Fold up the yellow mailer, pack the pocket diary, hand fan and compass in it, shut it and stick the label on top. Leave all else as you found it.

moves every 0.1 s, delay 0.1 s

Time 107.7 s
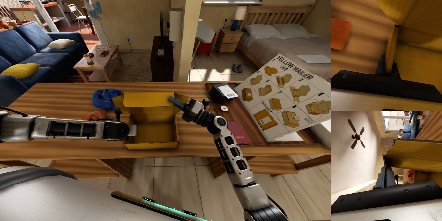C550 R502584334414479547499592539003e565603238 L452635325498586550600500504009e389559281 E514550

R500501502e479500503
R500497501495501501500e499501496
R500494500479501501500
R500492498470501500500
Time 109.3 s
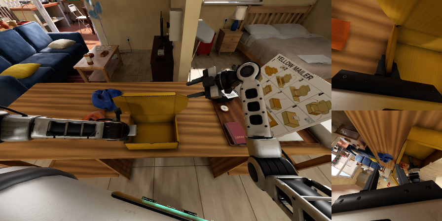C550 R523583346425558532508556418045e571587266 L452635325498586550600500504009e389559281 E514550

R513530519469506488500
R504537512472505490500
R495541506478505492500
R481536501488503495500
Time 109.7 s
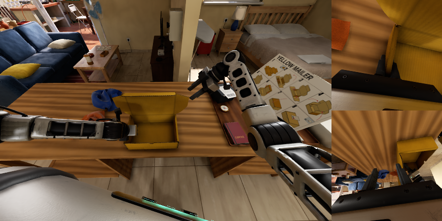C550 R529597354440580502506506400050e569570282 L452635325498586550600500504009e389559281 E514550

R474526496496501498503
R482515483
R493507472501500501500
R496504470501500505500
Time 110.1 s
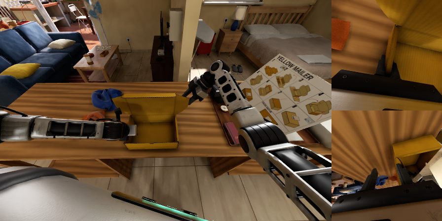C550 R521606351443582497504499400053e563571282 L452635324498586550600500504009e389559281 E514550

R492504475500500510500
R485502481499500512500
R481500487499499512500
R476498493499499512500
